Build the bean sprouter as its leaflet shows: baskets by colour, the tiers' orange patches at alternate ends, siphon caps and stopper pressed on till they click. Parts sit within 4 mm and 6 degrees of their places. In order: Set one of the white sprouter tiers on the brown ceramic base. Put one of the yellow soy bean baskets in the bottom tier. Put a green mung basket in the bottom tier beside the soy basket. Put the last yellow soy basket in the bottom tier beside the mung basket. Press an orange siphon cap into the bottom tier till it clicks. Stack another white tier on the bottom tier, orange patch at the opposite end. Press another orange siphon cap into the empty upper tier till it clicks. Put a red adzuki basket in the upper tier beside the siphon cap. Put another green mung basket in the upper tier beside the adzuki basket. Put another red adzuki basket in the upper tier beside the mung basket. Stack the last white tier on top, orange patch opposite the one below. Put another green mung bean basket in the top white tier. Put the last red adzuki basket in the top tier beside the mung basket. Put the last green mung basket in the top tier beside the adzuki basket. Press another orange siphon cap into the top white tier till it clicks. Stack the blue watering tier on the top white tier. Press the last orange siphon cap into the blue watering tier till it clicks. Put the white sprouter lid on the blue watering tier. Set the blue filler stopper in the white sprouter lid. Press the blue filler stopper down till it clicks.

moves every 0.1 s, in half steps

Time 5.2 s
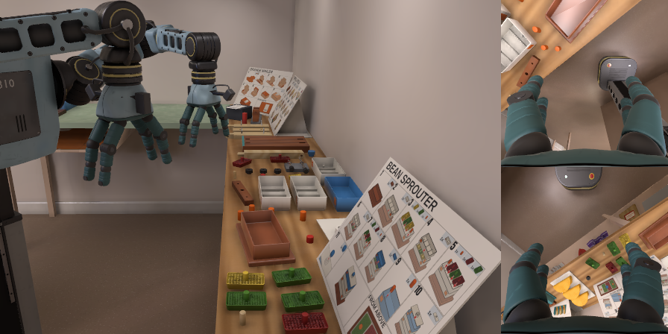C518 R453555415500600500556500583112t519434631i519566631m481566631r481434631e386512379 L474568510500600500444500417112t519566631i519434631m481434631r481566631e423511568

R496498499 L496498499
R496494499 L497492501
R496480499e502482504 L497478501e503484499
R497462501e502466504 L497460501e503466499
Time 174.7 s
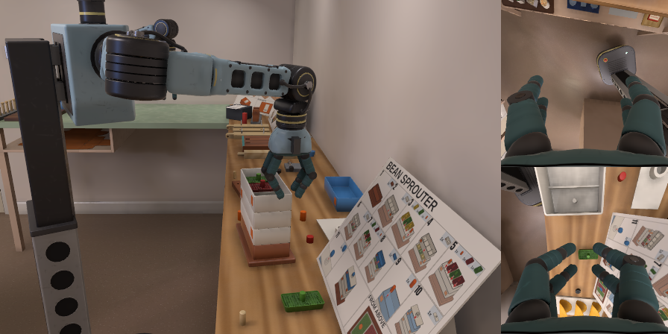C518 R524581450499600501599500517023t519481631i519520631m481519631r481481631e459516412 L429560629500600500517500401112t519566631i519434631m481434631r481566631e357527644

R534542368
R532562379
R525590403498498499500
R516614431
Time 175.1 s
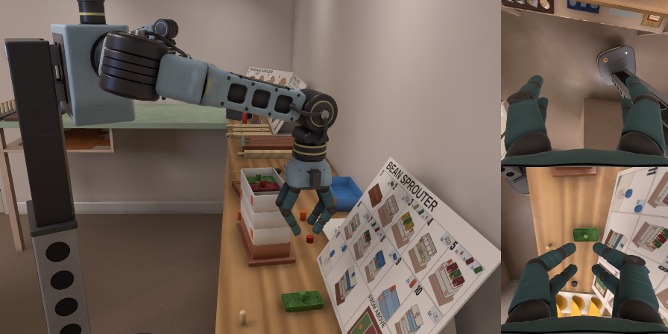C518 R530592429499600501599501517023t519481631i519520631m481519631r481481631e459515412 L429559629500600500517500401112t519566631i519434631m481434631r481566631e357527644

R507628461
R501630484
R498612496
R496586499
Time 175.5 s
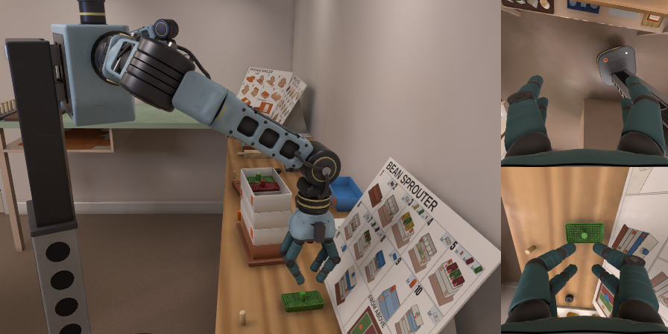C518 R532614424499600501598501518023t519481631i519520631m481519631r481481631e467519415 L429559629500600500517500401112t519566631i519434631m481434631r481566631e357527644

R496552499
hold
hold
hold
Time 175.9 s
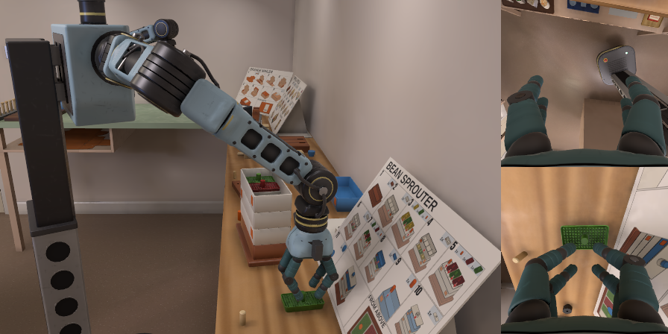C518 R531621424499600501598500518023t519481631i519520631m481519631r481481631e470520417 L429559629500600500517500401112t519566631i519434631m481434631r481566631e357527644

hold
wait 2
R498498503
R499498504
hold
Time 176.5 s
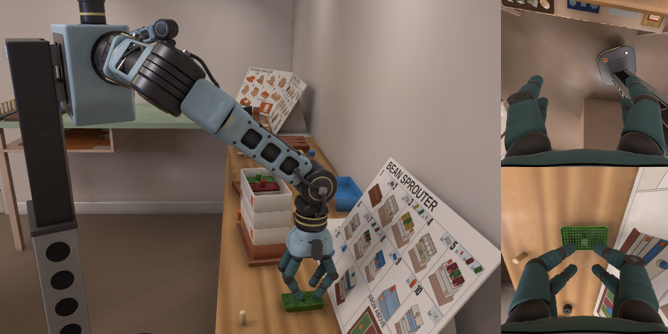C518 R531621424500600500598500518023t519481631i519520631m481519631r481481631e470520417 L429559629500600500517500401112t519566631i519434631m481434631r481566631e357527644

hold
hold
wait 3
R497512501
R496524499498500499500
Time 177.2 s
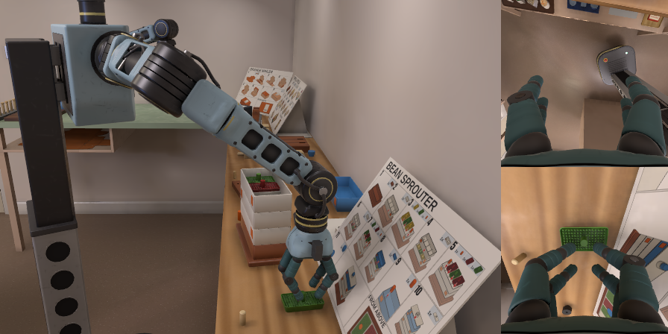C518 R532622424500600500598500518023t519481631i519520631m481519631r481481631e470521417 L429559629500600500517500401112t519566631i519434631m481434631r481566631e357527644

R496534499
R496532499t500505500i500494500m500495500r500505500
R497522501
Rt500505500r500505500
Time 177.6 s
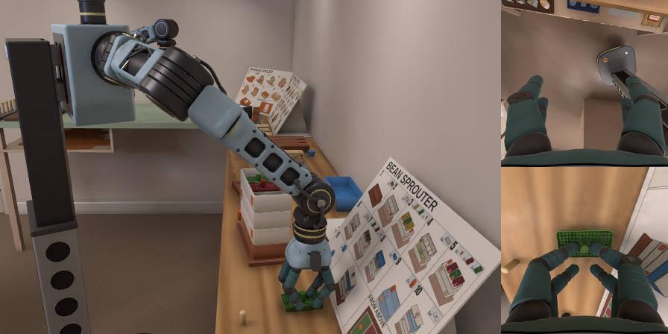C518 R531627424500600500598500518014t519485631i519515631m481515631r481484631e473522418 L429559629500600500517500401112t519566631i519434631m481434631r481566631e357527644

Rt500505500i500494500m500495500r500505500
Rt500505500i500494500m500495500r500505500
Rt500505500i500494500r500505500
Rt500500499i500499499m500495500r500505500
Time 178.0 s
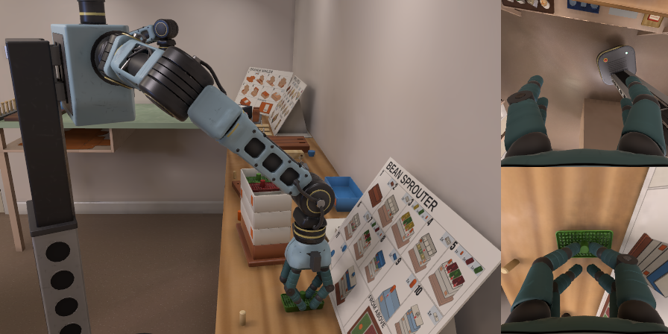C518 R531627424500600500598500518009t519488632i519513632m481511631r481490631e473522418 L429559629500600500517500401112t519566631i519434631m481434631r481566631e357527644

Rt500499499m500495500r500505500
Rm500495500r500505500
Rt500501500i500498499m500497500r500503500
Rt500505499i500493498m500496498r500505498
Rt500508497i500488496m500492495r500509495
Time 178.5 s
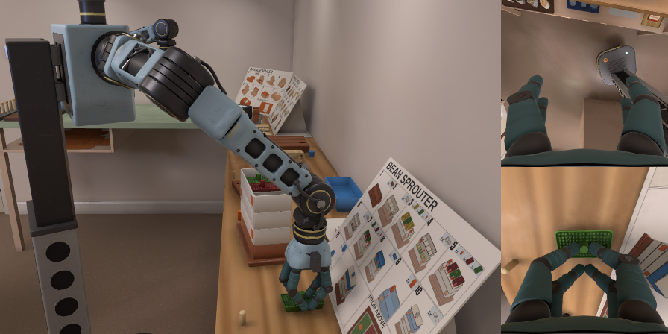C518 R531627424500600500598500518010t519487631i519513631m481507631r481493632e473523418 L429559629500600500517500401112t519566631i519434631m481434631r481566631e357527644

R497494501i500488495m500491495r500510494
R497470501t500508497i500488495m500491495r500510495
R498442499i500488495m500491496
R498410499
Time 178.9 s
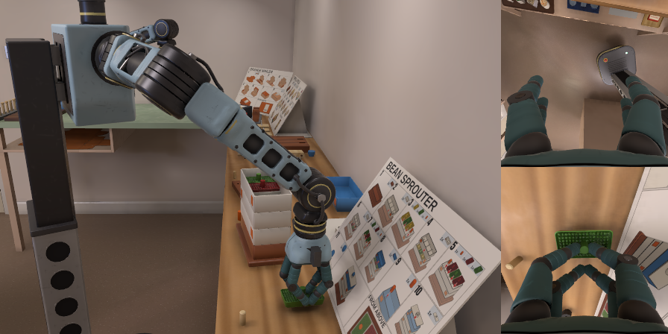C518 R531623424500600500598500518008t519488631i519512631m481506630r481495630e471521417 L429559629500600500517500401112t519566631i519434631m481434631r481566631e357527644

R497392501e450476473
R497380501e448482477
R497378501
R497378501
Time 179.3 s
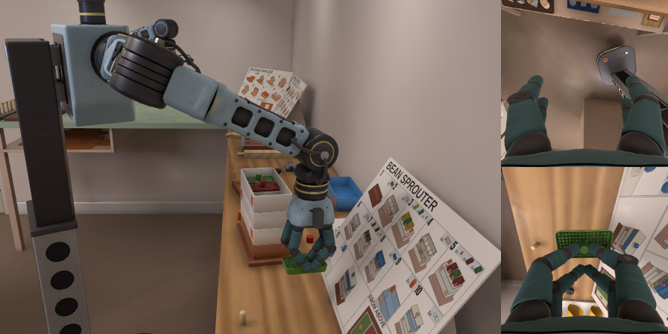C518 R531603424501600500598499518007t519488631i519512631m481506630r481495630e462517413 L429559629500600500517500401112t519566631i519434631m481434631r481566631e358527644

R496380502
R495380511
R490386525
R480408561
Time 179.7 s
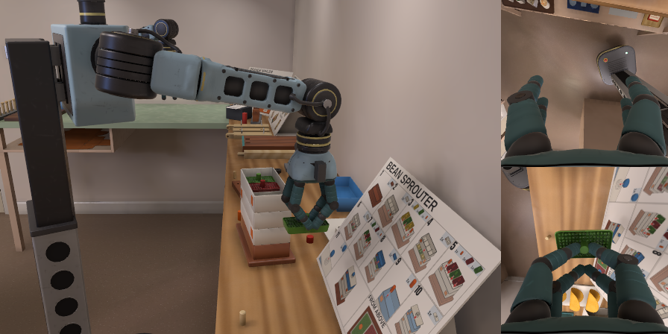C518 R531584426501600500598499518007t519488631i519512631m481506630r481495630e456515411 L429559629500600500517500401112t519566631i519434631m481434631r481566631e358527644

R469434595
R460468625502498501500e504504501
R456492639e518508505
R453506647e530508509
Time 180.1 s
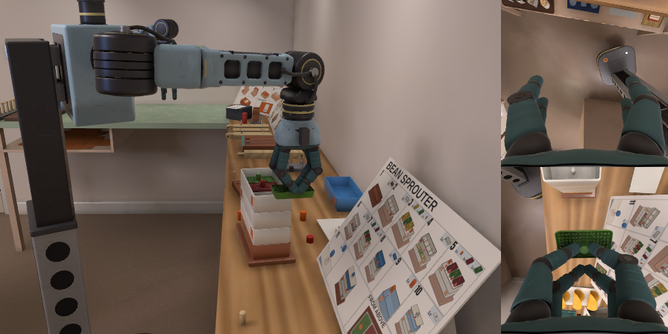C518 R525574445501600499598499518007t519488631i519512631m481506630r481495630e456514411 L429559629500600500517500401112t519566631i519434631m481434631r481566631e358527644

R453510647e546510514
R453510643
R456512628
R466522600
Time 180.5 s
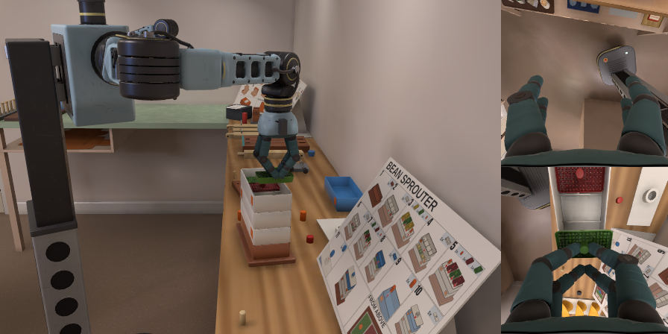C518 R517576470501600499598499518007t519488631i519512631m481506630r481495630e465516414 L429559629500600500517500401112t519566631i519434631m481434631r481566631e358527644

R475530568
R486524534
R492512512
hold
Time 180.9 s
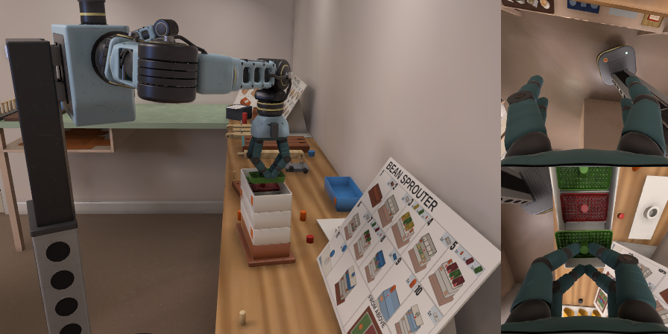C518 R514580479500600500598500518007t519488631i519512631m481506630r481495630e470518416 L429560629500600500517500401112t519566631i519434631m481434631r481566631e357527644

hold
hold
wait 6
R497500498
hold
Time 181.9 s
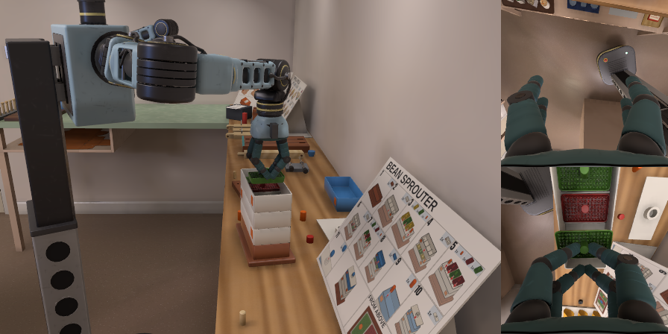C518 R514580479500600500598500518007t519488631i519512631m481506630r481495630e470518416 L429559629500600500517500401112t519566631i519434631m481434631r481566631e357527644

hold
R498498499
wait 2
R500500500
R502506501499502502500
R502524501
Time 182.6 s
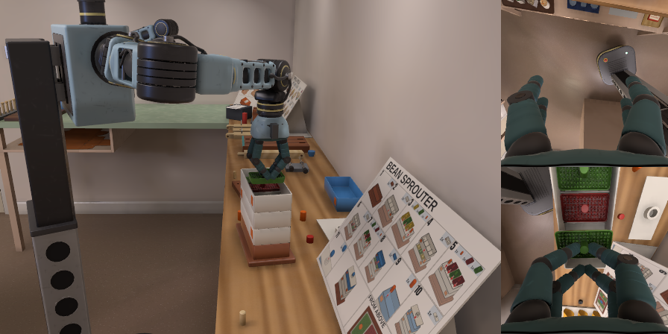C518 R514580479500600500598500518007t519488631i519512631m481506630r481495630e470518416 L429559629500600500517500401112t519566631i519434631m481434631r481566631e357527644

R500542500
R498548499
R498544499
R498536499
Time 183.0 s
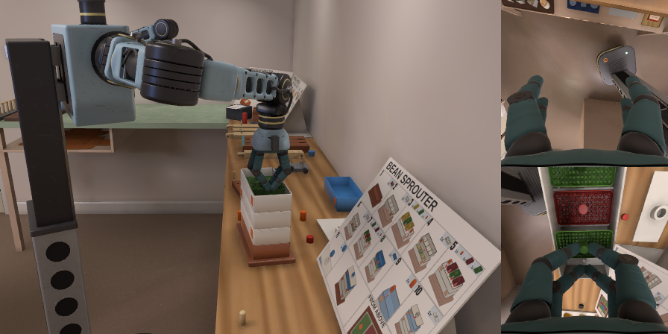C518 R514588479499600500598501518007t519488631i519512631m481506630r481495630e472519417 L429559629500600500517500401112t519566631i519434631m481434631r481566631e357527644

R497528498
R497516498
hold
R497500501
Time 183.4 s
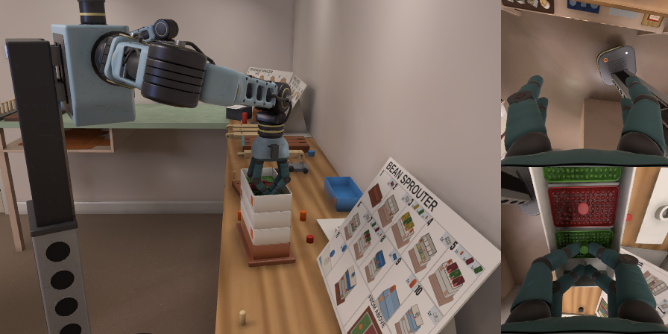C518 R514592479499600500598501518007t519488631i519512631m481506630r481495630e472519418 L429559629500600500517500401112t519566631i519434631m481434631r481566631e357527644

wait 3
Rt500506498i500491497m500493497r500507497
R498498499t500502499i500497499m500498499r500502499
Rt500499500i500501500m500501500r500499500
Rt500497500i500503500m500503500r500497500
R498498499t500495500i500505500m500505500r500495500
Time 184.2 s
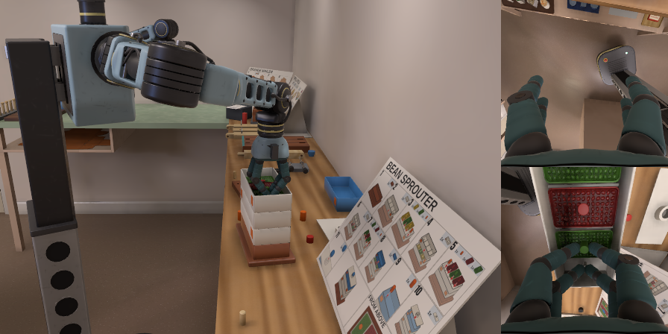C518 R514592479499600500598501518011t519486631i519514632m481508630r481493631e472519418 L429559629500600500517500401112t519566631i519434631m481434631r481566631e357527644

R498494499t500492500i500508499m500510500r500489500
R498474499t500495500i500505499
R495450504t500498500m500508500r500492500
R490432522498500499500
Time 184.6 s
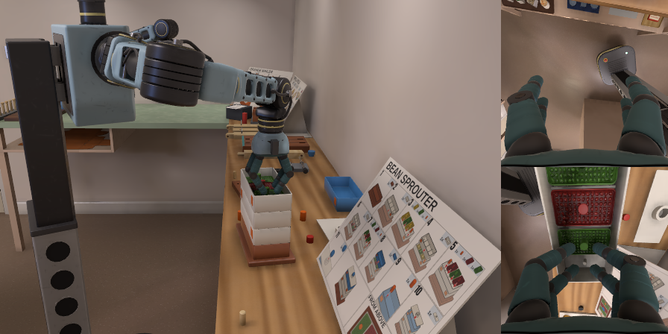C518 R514588479500600500598500517023t519480631i519519631m481517630r481483631e471518417 L429559629500600500517500401112t519566631i519434631m481434631r481566631e357527644

R479430549t500498500i500503500m500505500r500495500
R467446584496500499500
R456464610494500498500
R451478629494500498500e597524581
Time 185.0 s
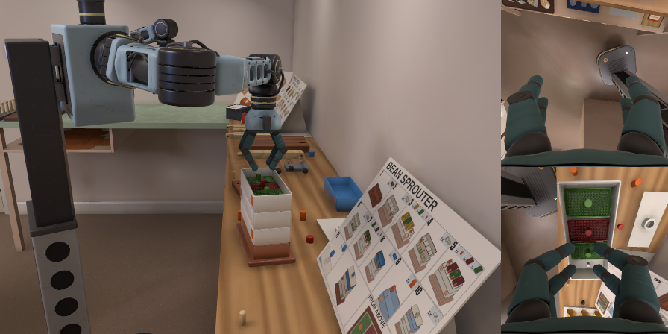C518 R509578491501600497598500517027t519478631i519522631m481521631r481479631e479520423 L429559629500600501517501401112t519566631i519434631m481434631r481566631e358527644

R447484634494498498500e601520600
R446490633494498498500
R450504623493498500500
R462546591494500498500
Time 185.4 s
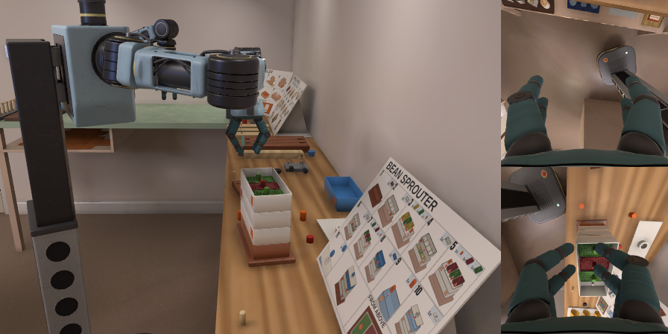C518 R500576515502600493598500518028t519478631i519522631m481522631r481478631e496524442 L429559629500600501517500401112t519566631i519434631m481434631r481566631e358528644

R476592554496500499500
R488626521496500499500
R495638504496498499500
R499642497497498498500
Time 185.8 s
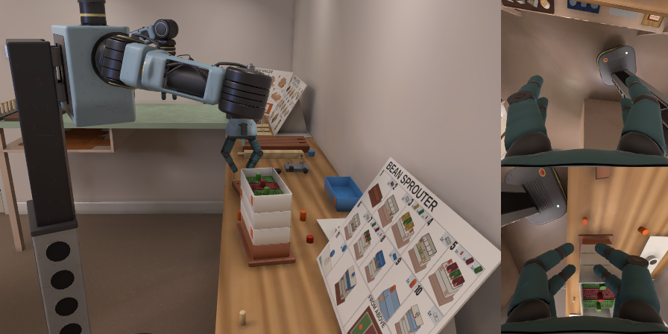C518 R497595522502599488598500518028t519478631i519522631m481522631r481478631e500532453 L429559629500600500517500401112t519566631i519434631m481434631r481566631e358527644

R499636494497498498500
R499614494497500498500e495538521
R499586494
R499552494499500497500
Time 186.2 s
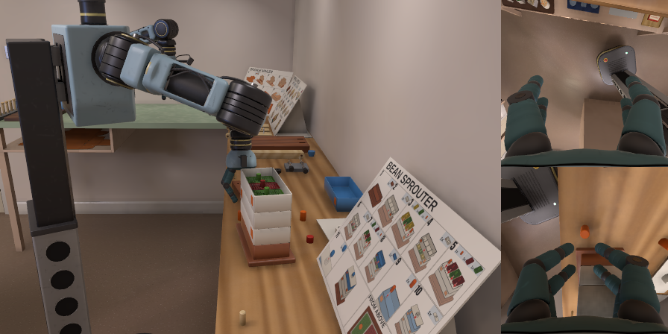C518 R497616522502599485598500518028t519478631i519522631m481522631r481478631e499540457 L429560629500600500517500401112t519566631i519434631m481434631r481566631e357527644

hold
hold
hold
hold
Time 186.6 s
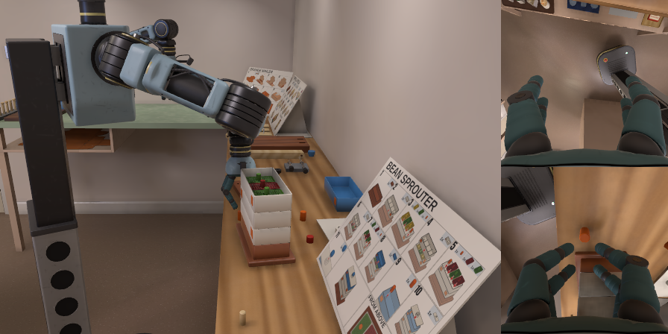C518 R497619522503599485598499519028t519478631i519522631m481522631r481478631e499541457 L429560629500600500517500401112t519566631i519434631m481434631r481566631e357527644

hold
hold
R498500499
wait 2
R500516500
R500532500
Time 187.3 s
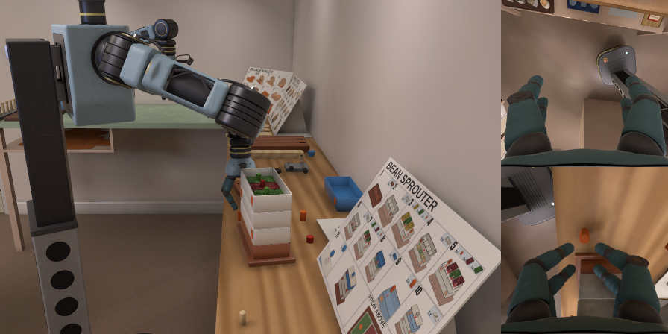C518 R497621522503599485598500519028t519478631i519522631m481522631r481478631e499541457 L429559629500600500517500401112t519566631i519434631m481434631r481566631e357527644

R499544502
R499544502502498501500t500505500i500496500m500496500r500504500
R499530502
Rt500505500i500496500r500504500
